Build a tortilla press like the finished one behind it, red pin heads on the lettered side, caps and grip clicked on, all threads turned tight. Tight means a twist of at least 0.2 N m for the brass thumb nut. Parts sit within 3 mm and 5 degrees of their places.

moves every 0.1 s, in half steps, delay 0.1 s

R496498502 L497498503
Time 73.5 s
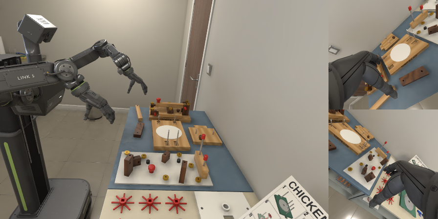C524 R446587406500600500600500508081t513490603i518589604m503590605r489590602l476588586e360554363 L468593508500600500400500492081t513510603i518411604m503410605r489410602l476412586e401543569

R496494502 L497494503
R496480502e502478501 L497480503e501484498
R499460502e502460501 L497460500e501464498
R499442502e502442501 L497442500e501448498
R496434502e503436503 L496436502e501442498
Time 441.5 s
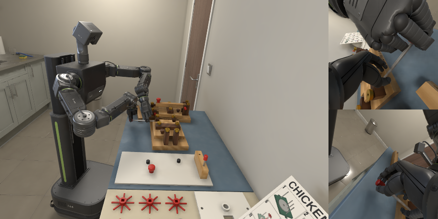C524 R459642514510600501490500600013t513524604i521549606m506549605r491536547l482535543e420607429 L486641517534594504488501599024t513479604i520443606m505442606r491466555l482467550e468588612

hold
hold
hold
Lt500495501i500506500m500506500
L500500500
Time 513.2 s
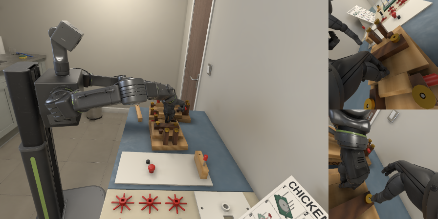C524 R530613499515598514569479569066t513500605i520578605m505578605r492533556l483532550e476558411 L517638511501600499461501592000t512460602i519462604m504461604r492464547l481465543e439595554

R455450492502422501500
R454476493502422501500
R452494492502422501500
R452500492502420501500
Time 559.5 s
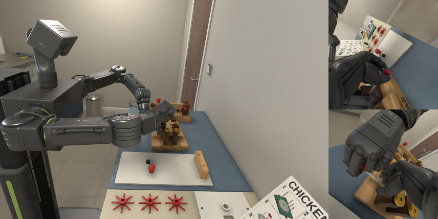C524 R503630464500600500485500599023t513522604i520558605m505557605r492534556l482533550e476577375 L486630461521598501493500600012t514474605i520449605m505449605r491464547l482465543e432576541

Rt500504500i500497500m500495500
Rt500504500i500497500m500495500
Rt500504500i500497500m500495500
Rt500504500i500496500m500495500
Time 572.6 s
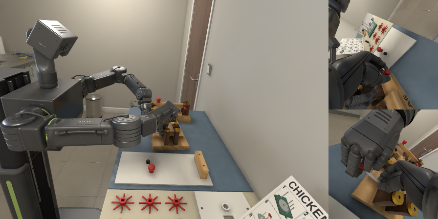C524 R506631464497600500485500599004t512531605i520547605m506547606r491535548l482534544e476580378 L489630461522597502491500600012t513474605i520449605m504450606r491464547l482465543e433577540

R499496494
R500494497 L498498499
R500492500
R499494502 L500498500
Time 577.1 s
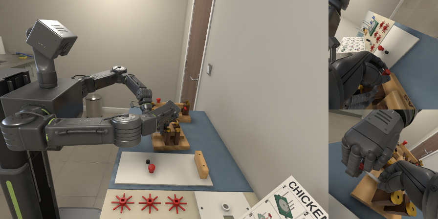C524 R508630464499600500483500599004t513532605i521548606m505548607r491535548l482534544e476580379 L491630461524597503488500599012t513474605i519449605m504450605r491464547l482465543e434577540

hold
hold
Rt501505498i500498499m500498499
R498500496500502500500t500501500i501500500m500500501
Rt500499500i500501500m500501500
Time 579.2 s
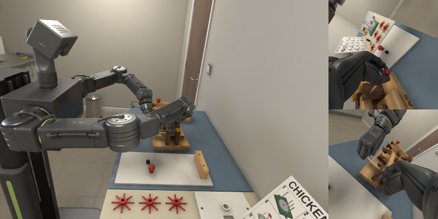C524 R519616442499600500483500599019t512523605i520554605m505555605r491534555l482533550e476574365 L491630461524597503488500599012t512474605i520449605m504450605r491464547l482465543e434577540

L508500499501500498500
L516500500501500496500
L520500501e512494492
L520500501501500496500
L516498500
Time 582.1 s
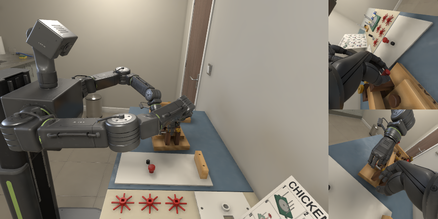C524 R519616442499600500483500599019t512523605i520554605m505555605r491534555l482533550e476574365 L504630463526596504488500599012t513474605i520449605m504450605r491464547l482465543e440577536

L511498499
L508498499
hold
hold
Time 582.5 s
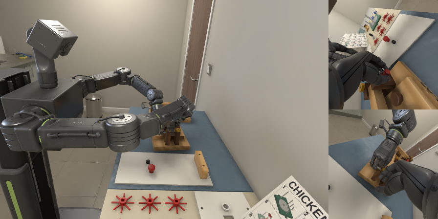C524 R519616442499600500483500599019t512523605i520554605m505555605r491534555l482533550e476574365 L506630463526596504488500599012t513474605i520449605m504450605r491464547l482465543e441577535

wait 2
Rt500497500i500505501m500497498
Rt500487501i498517502m499487488
Rt500475500i497527500m499482473
Rt500471498i494527497m500486464
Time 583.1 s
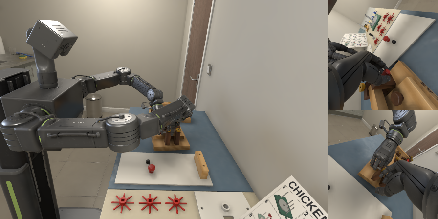C524 R519616442499600500483500599027t512516606i519566607m504545597r491534555l482533550e476574365 L507630463526596504488500599012t513474605i520449605m504450605r491464547l482465543e441577535

Rt501478497i495518496m501495474
Ri496509498
Rm501500496
Rm500501496
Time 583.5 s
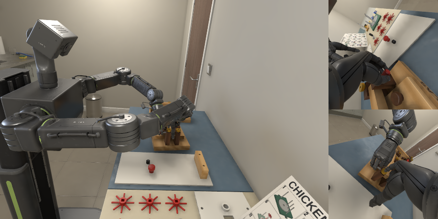C524 R519616442499600500483500599060t513490603i513589604m505536566r491534555l482533550e476574365 L507630463526596504488500599012t513474605i520449605m504450605r491464547l482465543e441577535

hold
hold
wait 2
R489506491501504493500t500509502i500492502 Lt500485496i499507498m500507497
R479514485500506484500t500514502i500486502 Lt500496499i500502499m500502499
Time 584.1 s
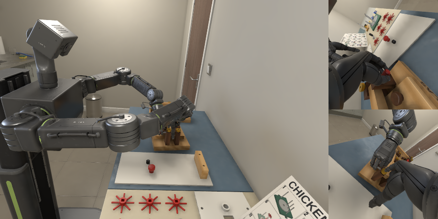C524 R519616442499600500483500599061t513489603i513589604m505537562r491534555l482533550e476574365 L507630463526596504488500599012t513474605i520449605m504450605r491464547l482465543e441577535

R462528474500512469500t500516501i500485501 Lt500501500i500499500m500499500
R449538464500518456500t500511500i500489500 L495496496t500501500i500499500m500499500
R435550457500522446500t499510500i500490500e468442404 L490480497t500501500i500498500m500498500
R424556451503524440500t500511500i500489500e462426423 L487462500500498500500t500502500i500498500m500497500
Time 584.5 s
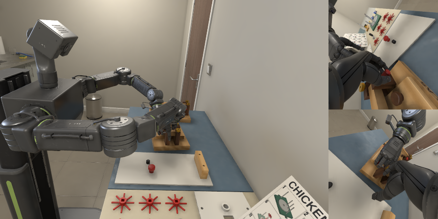C524 R515620439513599498489503599037t513506605i513573605m505537562r491534555l482533550e474571354 L507630463526596504488500599016t513477605i520448605m504448606r491464547l482465543e441577535

R417558450501522442500t501513499i501489499m500499499e467444442 L490444525497492503500t500505499i500494500m500493500r500500501l500500501
R416558454502520444500t500499500i500499500m500499500e482504446 L496436556496484507500t500506499i500493500m500492500r500502503l500502502
R424552461503518448500t499500500i500499500e495560452 L502434589494476513500t500504499m501494500r500503504l501502505
R437548467505518450500t500511498i501487498m500500499 L510434614493470518500r500500504l500501503
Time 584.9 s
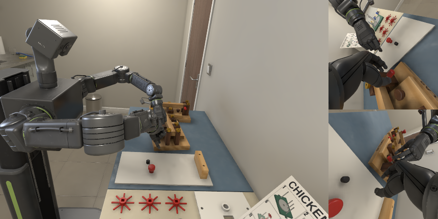C524 R504629431545589493505506600020t513517604i513562605m505536562r491534555l482533550e469563343 L505623466525597503484500599026t513481605i520442605m504442605r491465548l481465544e438575537

R450544472505518455500t503531490i504470489m500500498r500500498l500500498 L513434629494466521500r500500503e454484524
R459544477503516461500t500506499i500495499m500501500r501500500l500499500 L514434638494462521500r500501502l500500501
R471542484502510473500t499489502i497513503r500500501l500500501 L514436635494464521500r500501503
R482538490i496518505 L513440627495466519500r500500502l501500501
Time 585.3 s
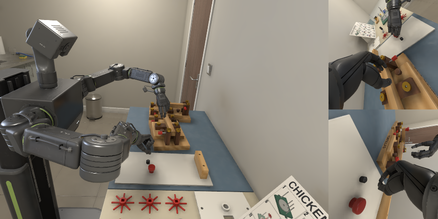C524 R495637426565575489516501599000t514533601i517544601m505536561r492534554l482533549e469577337 L507612486514599503467502594030t513482604i520440605m505439606r491466553l481466547e430573542

R494526495501502493500m500500501 L511448610495470516500l500500501
R497514497i499503500 L508456592496474515500r500500501l500500501
L506466569497480510500r500500501l500500501
L503476547499486507500
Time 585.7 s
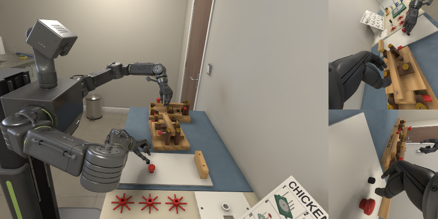C524 R494642425570571487518500598019t512517604i513561605m505537562r491534556l482533550e470583338 L509604505504600501450501587030t513482604i520440605m505439606r492466555l482467548e427572543

L501486527l501500501
hold
hold
Ll500501501
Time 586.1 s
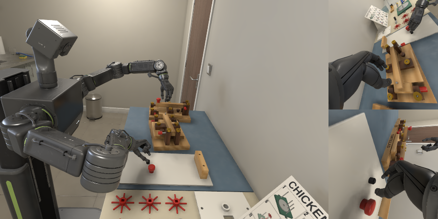C524 R494642425570571487518500598020t512517604i513561605m505537562r491534556l482533550e470584338 L510601512500600500445500584030t513482604i520440605m505439606r492466556l482467549e427571543

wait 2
R498514499t500503500i500497500
R500528497t500505500i500495500
R500536497t500505500
R498532496t500504500i500495500
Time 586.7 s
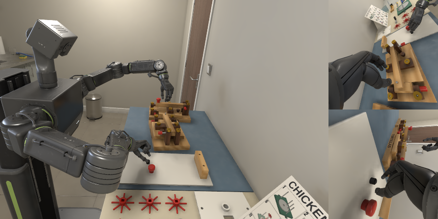C524 R494644425570571487518500598016t512519604i513559605m505537562r491534556l482533550e470585338 L510601512500600500445500584030t513482604i520440605m505439606r492466556l482468550e427571543

R497520497t500504500i500495500
Rt500504500i500495500
Rt500504500i500495500
Rt500504500i500495500
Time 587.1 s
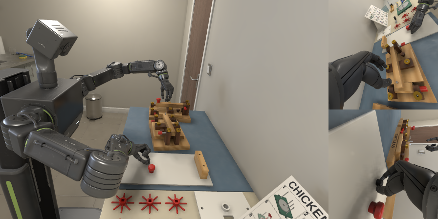C524 R494648425570571487518500598009t513524604i513554606m505537562r491534556l482533550e470588338 L510601512500600500445500584030t513482604i520440605m505439606r492466556l482468550e427571543

Rt501503499i501496499
Rt501507498i501492497m500500498r500500498l500500498
Rt501510497i502490496m500500497l501500498
Rr500500497
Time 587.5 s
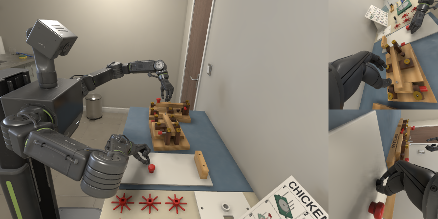C524 R494648425570571487518500598007t513525604i513551606m505537562r491534555l482533550e470588338 L510601512500600500445500584030t513482604i520440605m505439606r492466556l482468550e427571543

Rt501511497i502490497m500500497l501500498
Rr500500498
Rm500500497r500500498l500500498
hold
Rm500500497r500500498l500500498
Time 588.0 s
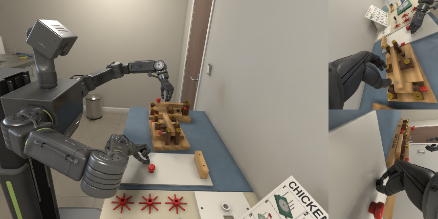C524 R494648425570571487518500598006t513526604i514551605m505537557r492534551l482533547e470588338 L510601512500600500445500584030t513482604i520440605m505439606r492466556l482468550e427571543

hold
R498492499502500504500m500500498r500500498l500501498
R500480500502502510500
R502476501506504521500m500501498r500501498l500501498e499466494
R503480505511506534500
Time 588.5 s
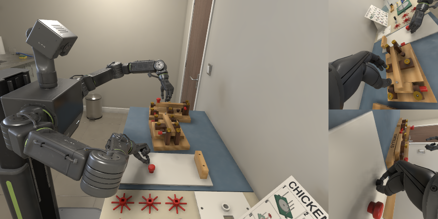C524 R494647425568573488518500598006t513526604i514551605m505537554r492534549l482534544e470587338 L510601512500600500445500584030t513482604i520440605m505439606r492466556l482468550e427571543

R505488507515506548500
R506492508517508558500
R505492509519508562500
R505494509521508563500r500501499l500501500
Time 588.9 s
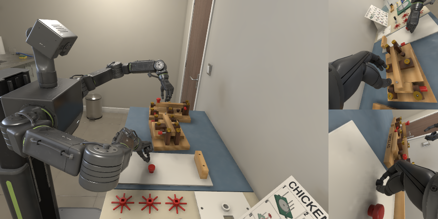C524 R494646426545589492523498597007t513526604i514551605m505538553r492534548l482534543e469581337 L510601512500600500445500584030t513482604i520440605m505439606r492466556l482468550e427571543

R505494509521508563500e499460507
R508494509521510563500e501462511
R508496509520510561500
R510496510520512561500
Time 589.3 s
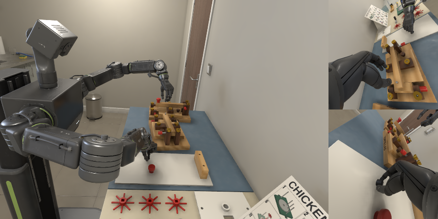C524 R494646428511599501528496596007t513526604i514551605m505538553r492535547l482535543e469575337 L510601512500600500445500584030t513482604i520440605m505439606r492466556l482468550e427571543

R507498511522510562500
R505498509521510563500
R504500508522508565500
R504500508522508565500
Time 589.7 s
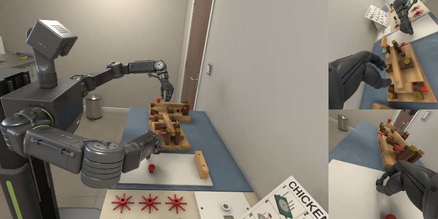C524 R495645430477596513536496593007t513526604i514551605m505538553r492535547l482535543e469580338 L510601512500600500445500584030t513482604i520440605m505439606r492466556l482468550e427571543

R504502508520508561500
R502502507518508556500
R502504507516506547500e502552523
R501508506512506539500
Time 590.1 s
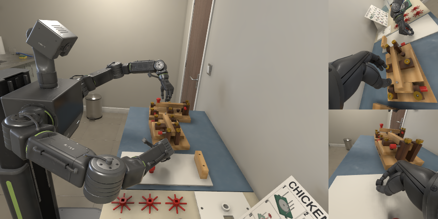C524 R495645432447581525541498591007t513526604i514551605m505538553r492535547l482535543e470593339 L510601512500600500445500584030t513482604i520440605m505439606r492466556l482468550e427571543

R500514503510504526500
R499520502
R498518499502502507500
Rt502511497i501490497r500501500
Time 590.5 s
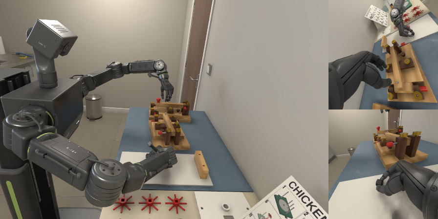C524 R495647433437571530543500590007t513526604i514551605m505538553r492535547l482535543e470599341 L510601512500600500445500584030t513482604i520440605m505439606r492466556l482468550e427571543

R497504497
hold
R498500499
hold
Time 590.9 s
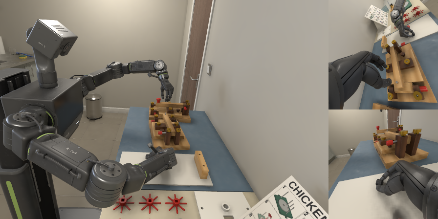C524 R495648433436571531543500590006t514526604i513552606m505538553r492536547l482535543e469600342 L510601512500600500445500584030t513482604i520440605m505439606r492466556l482468550e427571543

hold
hold
Rt501507498i501492497
Rt500503499i500497499
Rt500499500i500501500
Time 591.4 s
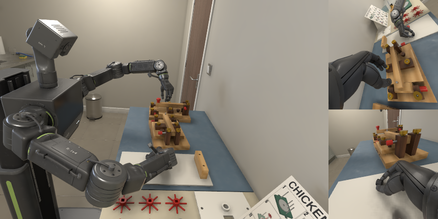C524 R495649433436571530543500590007t514526604i513552605m505538553r492536547l482535543e469600342 L510601512500600500445500584030t513482604i520440605m505439606r492466556l482468550e427571543

R497498497500500497500t500499500i500501500
R496496499494500485500t500498500i500502500
R494496501487500471500t500498500i500502500
R494494501482498459500t500497500i500503500
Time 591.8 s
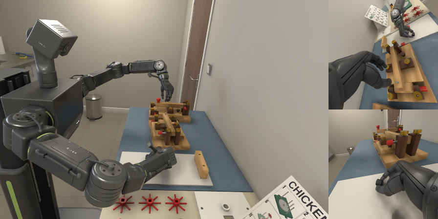C524 R495648433439574529543500590010t514524604i513554606m505538553r492536547l482535543e469600342 L510601512500600500445500584030t513482604i520440605m505439606r492466556l482468550e427571543

R492494501480498455500t500499500i500503500m500500502r500500501l500500501e508432496
R492494501478500454500m500499506r500500503l501498504
R492494501480500455500t499500500m500498506r500499503l500499503
R492494501480500455500m500499506r500498505l500498504
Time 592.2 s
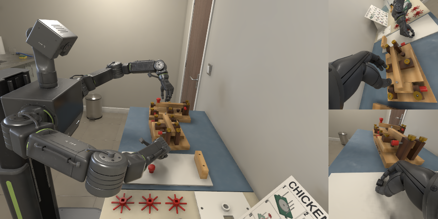C524 R495648434459589519543500590013t514522604i513557606m505537557r492536549l482534545e471590340 L510601512500600500445500584030t513482604i520440605m505439606r492466556l482468550e427571543

R492494501481500456500m500500504r500499503l500500502
R492496501485500467500m500500502r499500503
Rm500500502r500500502l500500501
Rr500500502l500500501
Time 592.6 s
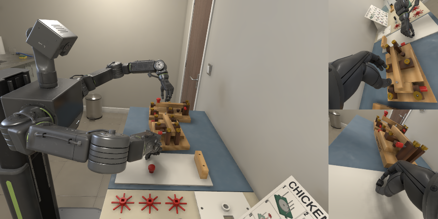C524 R494648434480597510543500590012t513522604i513557606m505536561r492535553l482534548e472576344 L510601512500600500445500584030t513482604i520440605m505439606r492466556l482468550e427571543

Rl500500501
Rr500499501
hold
R498498499t500505500i500494500l501499501
R500498497
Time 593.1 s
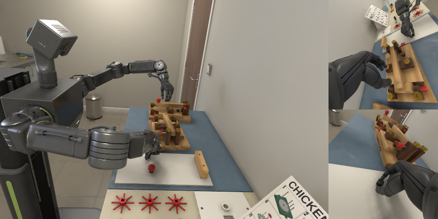C524 R494648434481598509543500590012t513522604i513557606m505536562r492534555l482534549e472573345 L510601512500600500445500584030t513482604i520440605m505439606r492466556l482468550e427571543

Ri500494500
R501500496500498500500t500501500
Rt500504499i500494498m500500499
R500500497500500500500t501509497i502490496m500500498r500500498l500500498
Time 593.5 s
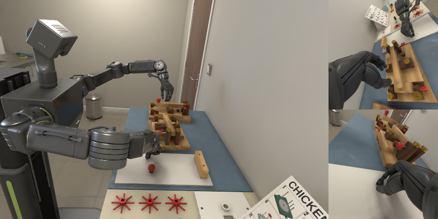C524 R495648434481598509543500590007t513525605i513553606m505536562r492534555l482533550e472574344 L510601512500600500445500584030t513482604i520440605m505439606r492466556l482468550e427571543

Rt501512496i502488496m500500497
Rt501512496m500500497r500500497l501500498
Rt501512496m500500497l501500498
Rm500500497r500500498
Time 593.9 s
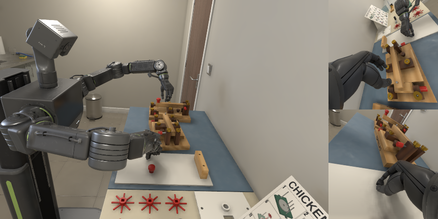C524 R495648433481598509543500590005t513526604i513551605m505537560r492533553l482533548e472574344 L510601512500600500445500584030t513482604i520440605m505439606r492466556l482468550e427571543

Rt501511497r500500498l500500498
Ri502488496m500500497r500500498l500500498
hold
Rm500500498r500500498l500501498
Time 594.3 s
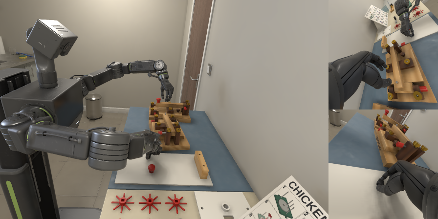C524 R495648433481598509543500590005t513527604i513551606m505537556r492533551l482533545e472574344 L510601512500600500445500584030t513482604i520440605m505439606r492466556l482468550e427571543

R497494497
R497476497m500501498r500501498e497486497
R497454497e494474495
R498434499
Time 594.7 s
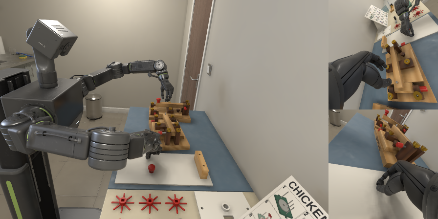C524 R495647433481598509543500590005t513527604i514551606m506537554r492533549l482534544e471573344 L510601512500600500445500584030t513482604i520440605m505439606r492466556l482468550e427571543

R498424499
R497434497
R497452497r499501499l500501499
R497472497
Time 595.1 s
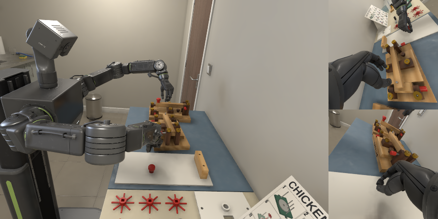C524 R495636433481598509543500590006t513527604i514551606m506538553r492534548l482534544e470568342 L510601512500600500445500584030t513482604i520440605m505439606r492466556l482468550e427571543

hold
hold
hold
hold
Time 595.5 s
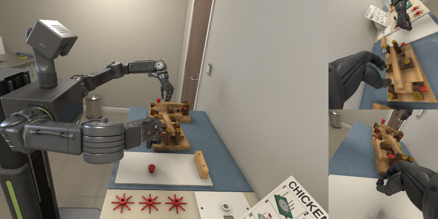C524 R495633433481598509543500590006t513527604i514551606m506538553r491535547l482535543e469567342 L510601512500600500445500584030t513482604i520440605m505439606r492466556l482468550e427571543

B500500503
B500502510
R498500499 B499504522
B498506535
B497507546
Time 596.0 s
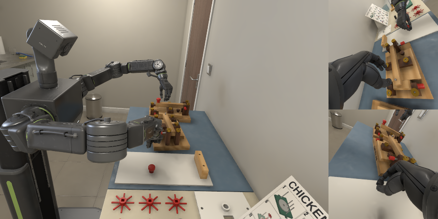C524 R494633437481598508540500591006t513527604i514551606m506538553r491535547l482535543e471567345 L507601516500600501443499582030t513482604i520440605m505439606r492466556l482468550e424571545

B497509556
B497510564
B496512571
B496512576
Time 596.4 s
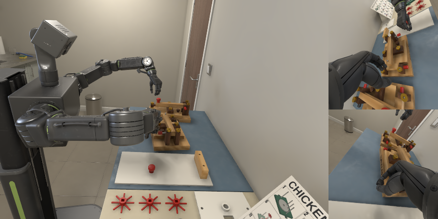C524 R489633458480598505526500597006t513527604i514551606m506538553r491535547l482535543e481567364 L489601538500600501431500572030t513482604i520440605m505439606r492466556l482468550e402571554

B495513580
B495513582
B495513582
B496513579
